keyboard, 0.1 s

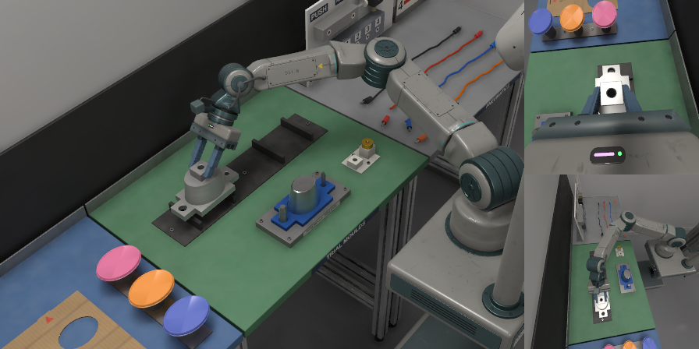R -213 1173 1262, -42 78 -47, -74 1 67, 39. Base. Camera 1307, -4 69 72, 100 6 0

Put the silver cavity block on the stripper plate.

> d20 r12 s1 x10
